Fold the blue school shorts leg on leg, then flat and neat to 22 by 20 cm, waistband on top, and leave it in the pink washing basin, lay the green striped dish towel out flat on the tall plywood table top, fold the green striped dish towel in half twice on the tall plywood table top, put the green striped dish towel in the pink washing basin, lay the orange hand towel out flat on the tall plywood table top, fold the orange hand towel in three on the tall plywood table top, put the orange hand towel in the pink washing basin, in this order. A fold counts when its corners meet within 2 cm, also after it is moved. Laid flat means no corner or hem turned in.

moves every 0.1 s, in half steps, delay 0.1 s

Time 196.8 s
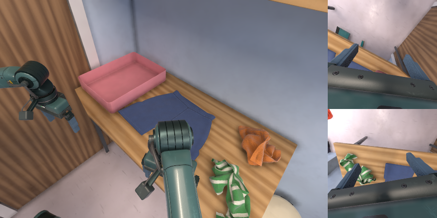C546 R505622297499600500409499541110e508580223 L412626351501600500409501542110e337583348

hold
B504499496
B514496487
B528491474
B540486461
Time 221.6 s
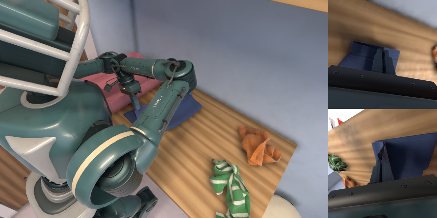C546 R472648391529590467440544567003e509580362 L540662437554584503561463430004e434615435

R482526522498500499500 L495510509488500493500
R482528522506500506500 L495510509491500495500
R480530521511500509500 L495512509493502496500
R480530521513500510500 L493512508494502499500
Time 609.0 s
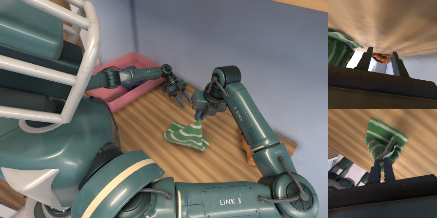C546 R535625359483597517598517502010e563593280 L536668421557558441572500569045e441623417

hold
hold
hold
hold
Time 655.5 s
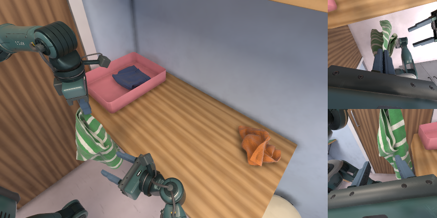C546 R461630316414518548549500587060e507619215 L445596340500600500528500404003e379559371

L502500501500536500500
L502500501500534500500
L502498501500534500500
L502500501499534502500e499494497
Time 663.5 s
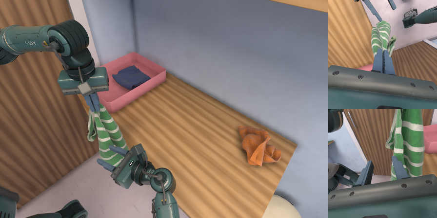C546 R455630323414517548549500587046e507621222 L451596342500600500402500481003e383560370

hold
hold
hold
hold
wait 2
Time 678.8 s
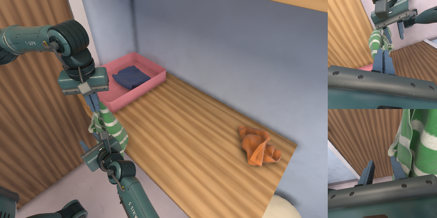C546 R436633341431526568570500571040e509613238 L451596342500600500402500481003e383560370

hold
hold
hold
hold
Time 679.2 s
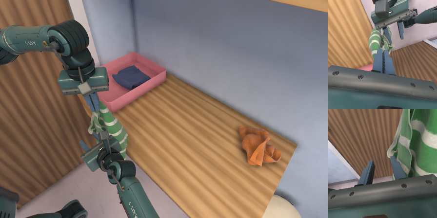C546 R436633341431526568570500571040e509613238 L451596342500600500402500481003e383560370

hold
hold
hold
hold
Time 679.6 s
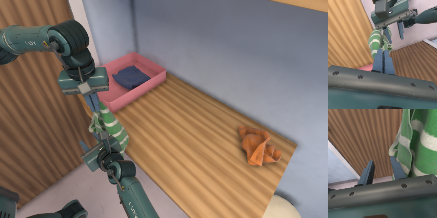C546 R436633341431526568570500571040e509613238 L451596342500600500402500481003e383560370

hold
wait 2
R501500498
L500500500500498500500
R504498498500498500500 L500500500500496500500
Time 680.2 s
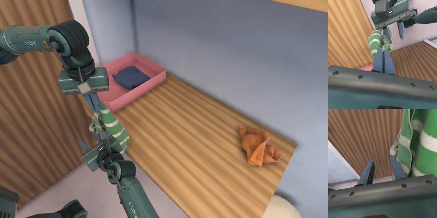C546 R436633340431526568570500571040e509613237 L451596342500600500402500481003e383560370

R505498496 L499500502500494500500
R506498494500498500500 L500500500500494500500
R507498492 L500500500500494500500
R509498493500498500500 L500500500500492500500
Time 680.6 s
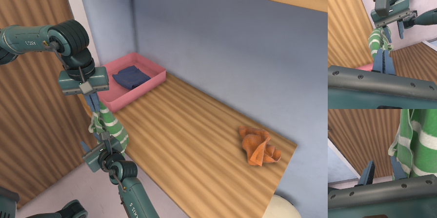C546 R437633339430526567569500572040e509614236 L451596342500600500403500477003e383560370

R510498492 L500500500500490500500
R508498491500498500500 L500500500500490500500
R509496489502496501500 L500500500500490500500
R511496490 L500500500500488500500
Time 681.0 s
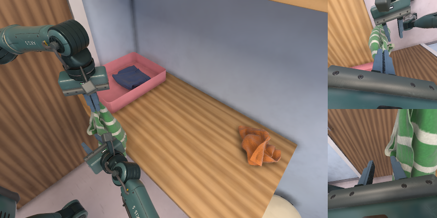C546 R438632338429526566568500573040e509615233 L451596342500600500404500471003e383560370

R513498489500496500500 L500500500500486500500
R513496487500496500500 L500498500500486500500
R514496488500496500500 L500498500502486501500
R514496488500496500500 L500500500502486501500
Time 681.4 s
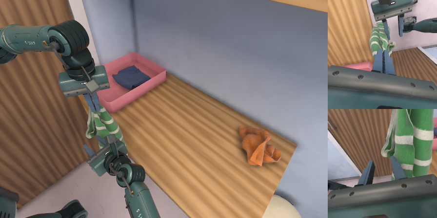C546 R441631335427525564566500575040e509616230 L451596342500600500408500461003e383559369

R514496488499496502500 L500500500500484500500
R514496488500496500500 L500500500500484500500
R514496488500496500500 L500500500500484500500
R513496487502496501500 L500500500501486498500
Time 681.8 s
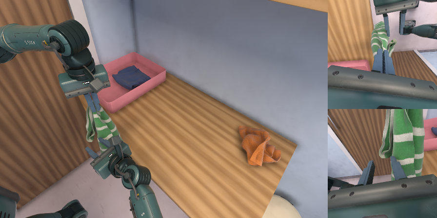C546 R444631332426525562564500577040e509617227 L451596342499600500413500451003e383559369

R512498488502496501500 L500500500501486498500
R512498488500496500500 L500500500500488500500e495490497
R511496490 L500500500500488500500
R511498490500498500500 L500498500500490500500
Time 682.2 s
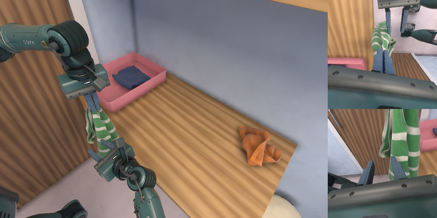C546 R447630330424525560562500579040e509617224 L451596342500600500418500443003e382557369

R508498491500496500500 L500500500500490500500
R507498492 L500500500500490500500
R506498494 L500500500500492500500
R506498494500498500500 L500500500500494500500
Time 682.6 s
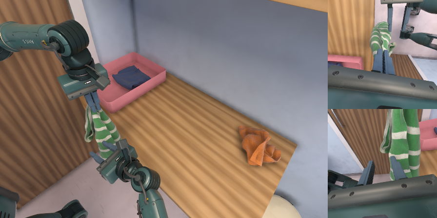C546 R449629328423525559560500580040e509617223 L451596342500600500422500437003e382557369

R506498494 L500500500500494500500
hold
R504500498 L500498500500498500500
L500500500500498500500
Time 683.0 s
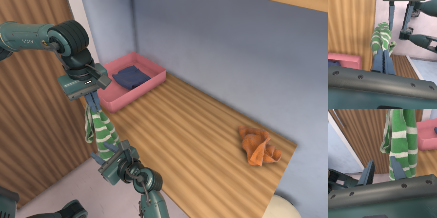C546 R450629327422525558560500580040e509617222 L451596342500600500424500435003e382557369

L500500500
hold
hold
hold
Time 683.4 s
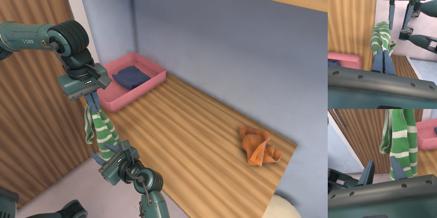C546 R450629327422525558560500580040e509617222 L451596342500600500425500434003e382557369

hold
hold
hold
hold
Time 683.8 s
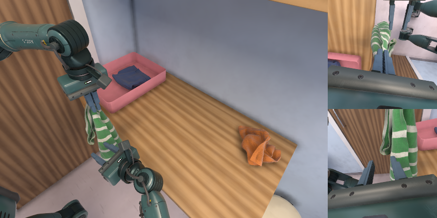C546 R450629327422525558560500580040e509617222 L451596342500600500425500434003e382557369

hold
hold
hold
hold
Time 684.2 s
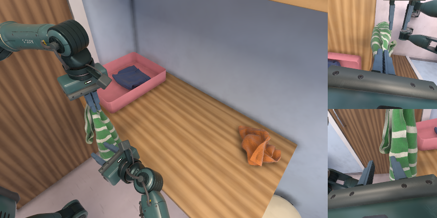C546 R450629327422525558560500580040e509617222 L451596342500600500425500434003e382557369

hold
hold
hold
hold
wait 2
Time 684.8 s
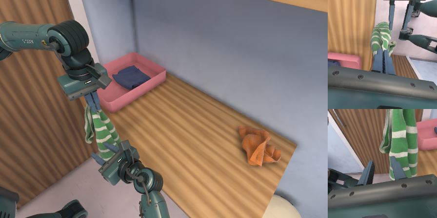C546 R450629327422525558560500580040e509617222 L451596342500600500425500434003e382557369

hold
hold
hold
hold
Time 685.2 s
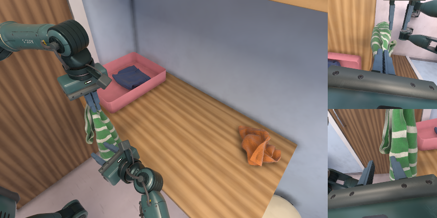C546 R450629327422525558560500580040e509617222 L451596342500600500425500434003e382557369

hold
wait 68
R497500501
R493500500500502500500
R490500501500504500500
